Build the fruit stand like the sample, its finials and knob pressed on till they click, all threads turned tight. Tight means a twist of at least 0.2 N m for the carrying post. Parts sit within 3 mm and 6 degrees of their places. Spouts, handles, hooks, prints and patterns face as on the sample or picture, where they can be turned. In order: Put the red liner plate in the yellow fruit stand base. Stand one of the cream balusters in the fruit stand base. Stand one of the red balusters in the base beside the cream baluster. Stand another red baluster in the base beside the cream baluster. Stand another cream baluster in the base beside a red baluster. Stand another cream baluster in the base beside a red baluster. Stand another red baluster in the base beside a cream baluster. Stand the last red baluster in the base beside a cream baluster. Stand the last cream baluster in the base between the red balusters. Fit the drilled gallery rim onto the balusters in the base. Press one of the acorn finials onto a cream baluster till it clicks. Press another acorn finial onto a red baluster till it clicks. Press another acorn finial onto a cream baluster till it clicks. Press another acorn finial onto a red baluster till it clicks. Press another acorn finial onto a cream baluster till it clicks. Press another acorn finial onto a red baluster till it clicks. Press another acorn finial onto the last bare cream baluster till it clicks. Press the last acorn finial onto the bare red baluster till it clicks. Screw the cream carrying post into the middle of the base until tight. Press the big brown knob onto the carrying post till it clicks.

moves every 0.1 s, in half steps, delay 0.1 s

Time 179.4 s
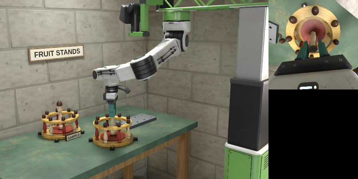C512 R471620639500600500500500400034e511544569

R502500501500390500500
R500500500500390500500e520542506
R500500500500392500500
R500498500500394500500
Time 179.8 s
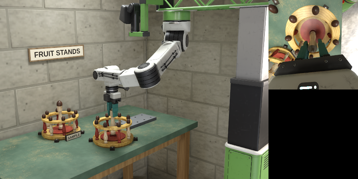C512 R471620639500600500572500430034e515553570

R502500501500408500500e517540511
R500500500500428500500
R500500500500460500500
R500498500500486500500
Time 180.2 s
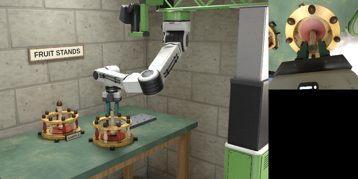C512 R471620639500600500599500484034e519561572

hold
R500500500500500500466
hold
hold
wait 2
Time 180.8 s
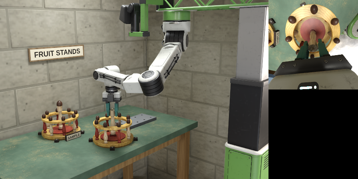C512 R471620639500600500599500486031e519562572

hold
hold
hold
R502500501500528500500
R502500501500556500500
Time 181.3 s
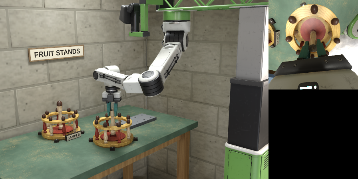C512 R470620639500600500599500486026e519562572

R502500501500582500500e481460488
R502500501500600500500
R503500499500608500500
R504500500500610500500e479450492
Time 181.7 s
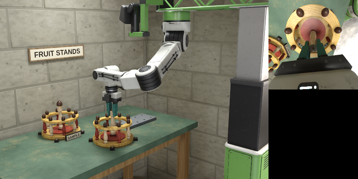C512 R470620639500600500578500437026e516555571

R504500500500610500500
R504500500500610500500
R506500499500610500500
R506500499500610500500e482458498
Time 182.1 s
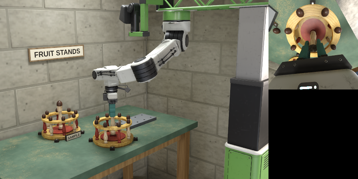C512 R470620640500600500510500401026e511546570

R504500498500610500500
R505500496500610500500
R505500496500610500500e485460502
R505500496500610500500
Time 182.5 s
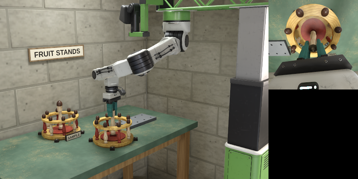C512 R470620640500600500436500423026e508538570

R503500495500610500500
R503500495498610499500
R503500495500610500500e485460505
R501500494499610502500
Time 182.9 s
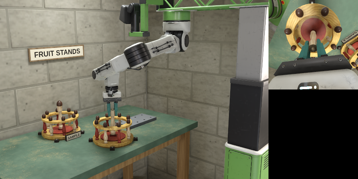C512 R470620640500600501400500492026e504531571

R501500494497610501500
R501500494499610502500
R500500493499610502500
R499500494499610502500
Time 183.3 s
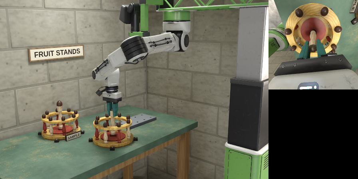C512 R471620640500600501424500565026e501524572

R499500494499610502500
R498500496499610502500e486470510
R498500496501610503500
R498500496501608503500
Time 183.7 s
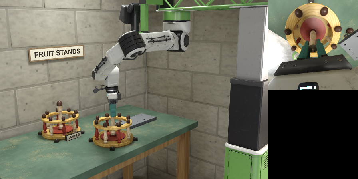C512 R471620640501600500494500600026e498519574

R497500498501592503500
R498500499501572503500e493482507
R498500499501542503500
hold
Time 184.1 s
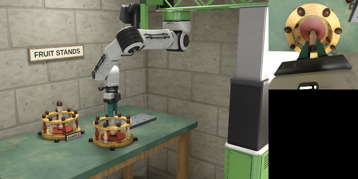C512 R471620639501600500556500583026e496515576

hold
hold
R498500499502500501510
R498500499502500501508
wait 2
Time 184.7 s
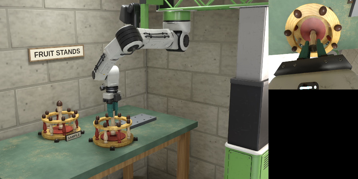C512 R471620639501600500562500579026e496514577

hold
hold
R501498503500486500500
R501498503500462500500
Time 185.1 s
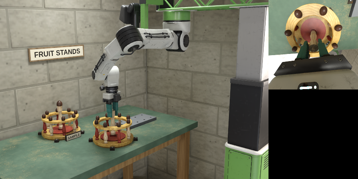C512 R471620639500600500562500579034e496514576

R500500500500432500500
R501500498500408500500
R500500500500396500500
R502500501500392500500e507520493
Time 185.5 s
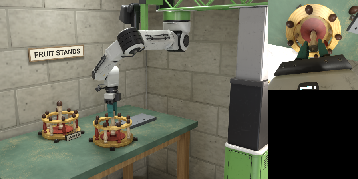C512 R471620639500600500522500598034e498517575

R500500500500392500500
R500500500500392500500
R500500500500390500500
R500498500498390499500e510520492
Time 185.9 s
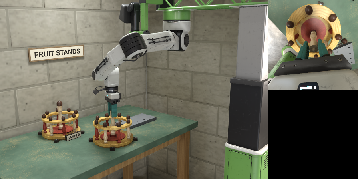C512 R471620639500600501446499584034e500522573

R500498500498392499500
R500500500500392500500
R503500499500390500500
R502500501500390500500
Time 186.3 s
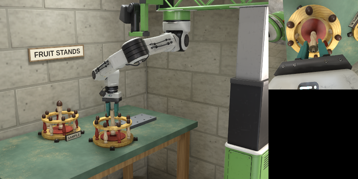C512 R471620639500600500402500521034e503527571

R500500500500390500500e512526496
R500500500500392500500
R500500500500392500500
R500498500500390500500
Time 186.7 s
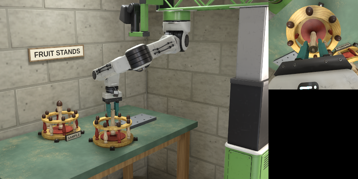C512 R471620639500600500417500444034e506534570

R500500500500390500500
R500500500500392500500e517536499
R500500500500392500500
R500498500500390500500
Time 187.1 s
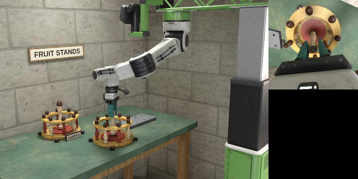C512 R471620639499600500482500402034e511542569

R502500501501390498500e518542504
R502500501501392498500
R500500500500392500500
R500500500500392500500
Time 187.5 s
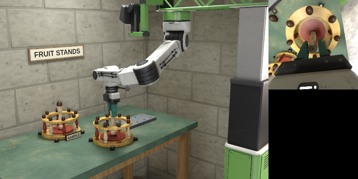C512 R471620639500600500557500418034e515551570

R500500500500400500500e517540511
R500500500500416500500
R500500500498444499500
R500498500500474500500
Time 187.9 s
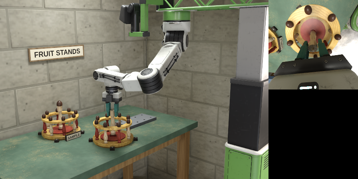C512 R471620639500600500597500476034e519560572

hold
hold
R502500501500502500466
hold
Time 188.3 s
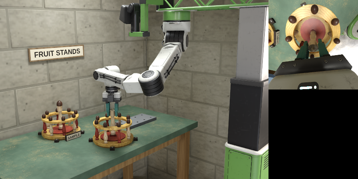C512 R471620639500600500599500487034e520562572

hold
hold
hold
hold
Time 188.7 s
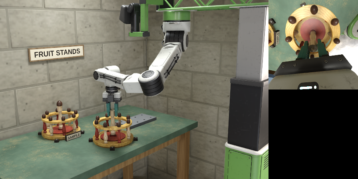C512 R470620639499600500599501487027e519562572

hold
hold
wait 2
R503500499498526499500
R503500499498556499500
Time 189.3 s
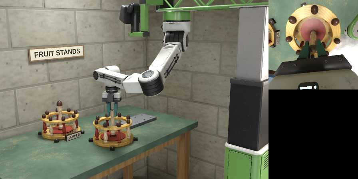C512 R470620639499600500599501485026e519562572

R503500499498582499500e480460490
R503500499498600499500
R503500499498608499500e476450490
R503500499500610500500
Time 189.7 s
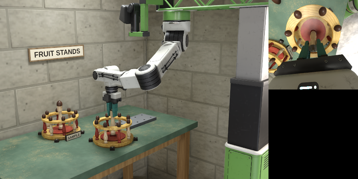C512 R470620640500600501572501430026e516555570

R503500499500610500500e477452495
R504500498499612502500
R504500498499610502500
R504500498499610502500e481458500
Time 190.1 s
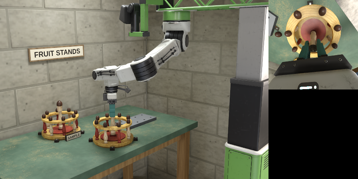C512 R470620640500600500501500400026e511545569

R504500498499610502500
R504500498500612500500
R505500496500612500500e482456503
R503500495499610502500
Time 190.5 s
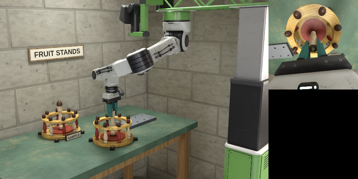C512 R470620640500600500429500430026e507537570

R503500495499610502500
R503500495500610500500
R503500495499610502500
R503500495499610502500e485466509
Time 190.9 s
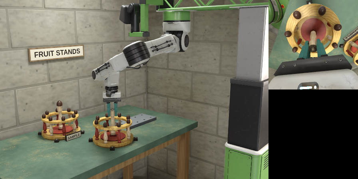C512 R471620640500600500400500501026e504530571

R500500496499610502500
R500500496499610502500
R500500496499610502500
R500500496499610502500e487472509
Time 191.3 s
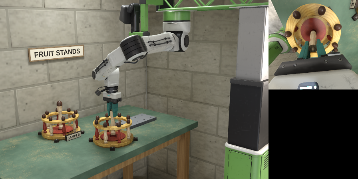C512 R471620640500600500431500572026e501524573

R500500496499612502500
R500500496500612500500
R499500497502610501500e490470508
R499500497502606501500
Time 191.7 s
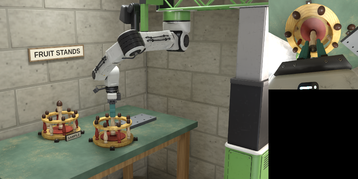C512 R471620640500600500503500600026e498519575

R499500497502592501500
R499500497502574501500e503502499
R498500499502542501500
R500500500502516501500
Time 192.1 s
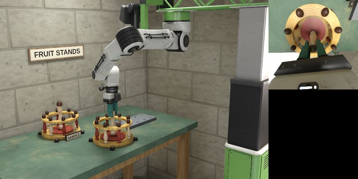C512 R471620639500600500559500581026e496515576

hold
hold
R500500500502500501510
R500500500502500501508
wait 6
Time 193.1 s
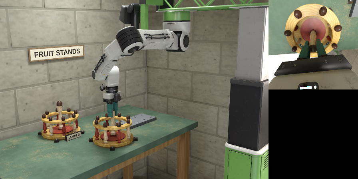C512 R471620639500600500562500579026e496515576

hold
R500500500
R500500500500486500500
R500500500500460500500
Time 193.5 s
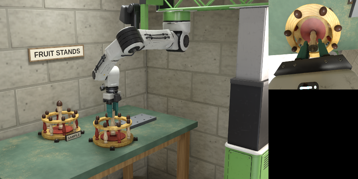C512 R471620639500600500562500579034e497515576

R500498500500432500500
R500498500500410500500
R500500500500396500500
R500500500500392500500
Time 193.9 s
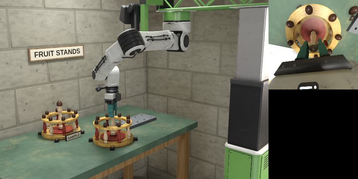C512 R471620639500600500521500598034e498518574

R501500498500390500500
R500500500500390500500e514524490
R502500501500390500500
R500498500500392500500
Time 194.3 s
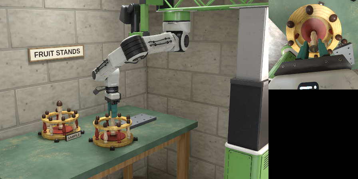C512 R471620639500600500445500584034e501524572

R502500501500392500500e513530494
R500500500500390500500
R500500500500390500500
R500498500500390500500e515530495
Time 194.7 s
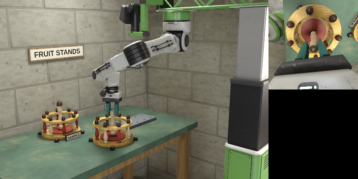C512 R471620639500600500402500519034e505531570

R500500500500392500500
R500500500500392500500
R500500500501390498500e515534498
R500500500500390500500
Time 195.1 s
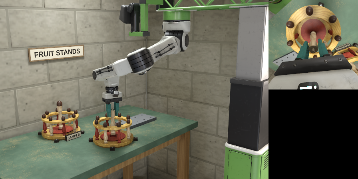C512 R471620639500600500417500444034e508538569

R500500500498390499500
R502498501500390500500
R500500500500392500500
R500500500500392500500e518542504
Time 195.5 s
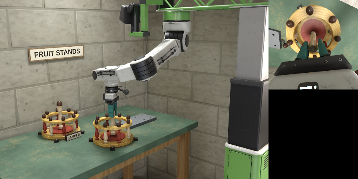C512 R471620639500600500483500401034e512546569

R500500500500390500500
R502500501500390500500
R500500500500392500500e521546511
R500500500500392500500
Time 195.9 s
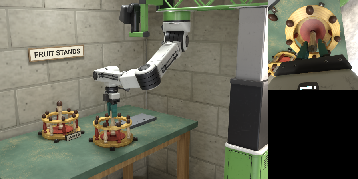C512 R471620639500600500559500419034e517556571

R500498500500400500500
R502498501500416500500e518538513
R500500500500444500500
R500500500500474500500
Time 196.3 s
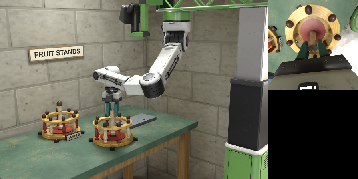C512 R471620639500600500597500477034e521565574

hold
hold
R500500500500502500466
hold
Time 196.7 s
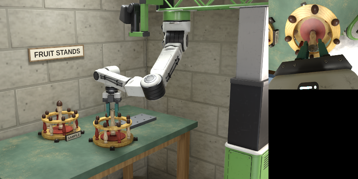C512 R471620639500600500599500489034e522567574

hold
hold
hold
hold
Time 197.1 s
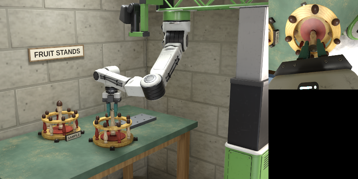C512 R470620639500600500599500488026e522567574

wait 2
R502500501500526500500
R502500501500556500500
R502500501500582500500e478456486
R503500499500600500500
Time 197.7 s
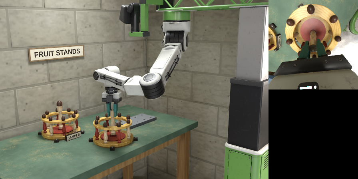C512 R470620639500600500595500470026e520565573

R503500499500608500500
R503500499500610500500
R504500500500610500500e479450489
R506500499500610500500
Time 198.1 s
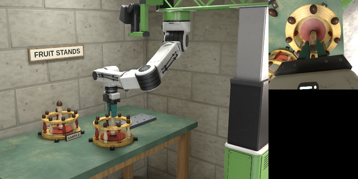C512 R470620639500600500550500413026e516555571

R506500499500610500500
R504500498500610500500e480450495
R504500498500610500500
R505500496500610500500
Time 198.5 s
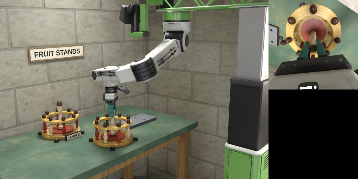C512 R470620640500600500473500404026e511545570

R505500496500610500500
R505500496500610500500
R503500495500610500500e486460500
R503500495500610500500
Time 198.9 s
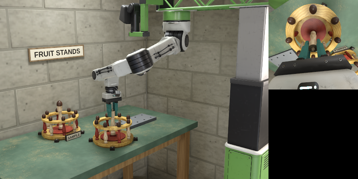C512 R470620640500600500413500451026e507537570

R503500495500610500500
R503500495500610500500
R501500494500610500500e488464504
R501500494500610500500
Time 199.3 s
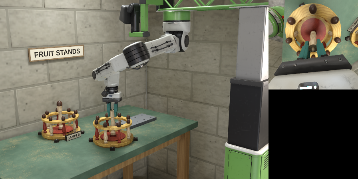C512 R471620640500600500404500528026e503530571

R500500496500608500500
R500500496500608500500
R499500494500610500500e486466508
R499500494500610500500
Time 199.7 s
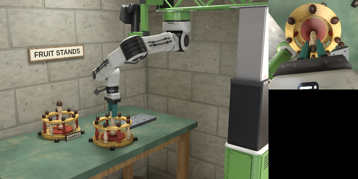C512 R471620640500600500452500588026e500524573

R498500496500610500500
R499500497500608500500
R499500497500592500500
R499500497500572500500
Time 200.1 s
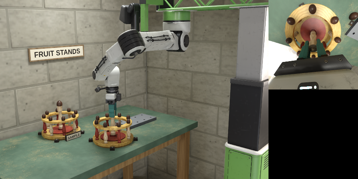C512 R471620640500600500528500596026e498518575

R498500499500540500500
R498500499500514500500
hold
hold
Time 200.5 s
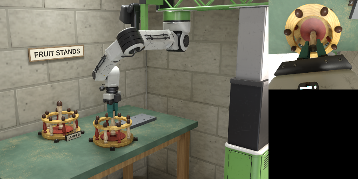C512 R471620639500600500558500581026e497516575

R498500499500500500510
R498500499500500500508
hold
hold
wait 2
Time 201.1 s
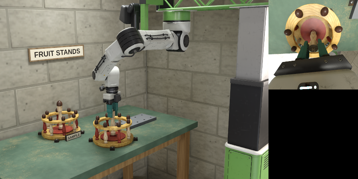C512 R471621639500600500559500581034e497516575

R502498501500486500500
R502498501500460500500
R502500501500432500500e506512494
R500500500500408500500
